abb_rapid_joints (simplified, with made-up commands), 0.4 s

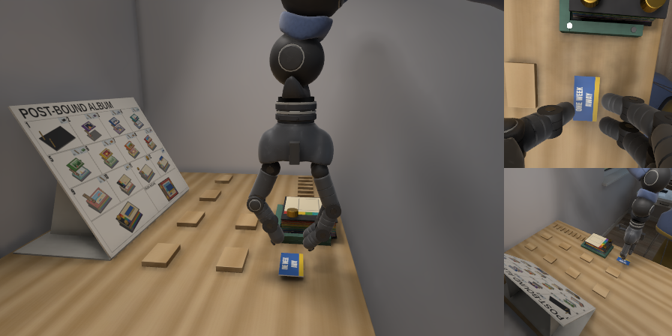R joints 123 31 -119 135 -63 12 -11, 533 -115 67, -1 0 -100, -94 -35 1, 29, tips 0 -27 177, 15 25 178, -15 25 178. Torso joints 595. Base. Camera 347 365 295, 46 -85 -23, -88 -48 -1
MoveAbsJ [123.1,31.4,-119.2,135.3,-63.4,12.5,-10.7], v10, fine, tool0;
g_MoveTo 29.2;
Set_thumb [0.0,-27.0,176.7];
Set_index [15.2,24.8,178.0];
Set_middle [-15.2,24.6,177.8];
Set_torso [594.7];
Set_base [0.0,0.0,0.0];

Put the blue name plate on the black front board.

MoveAbsJ [122.7,31.5,-119.1,135.5,-63.1,11.7,-10.6], v10, fine, tool0;
g_MoveTo 29.9;
Set_thumb [0.0,-27.0,176.8];
Set_index [15.2,24.9,177.6];
Set_middle [-15.2,24.9,177.9];
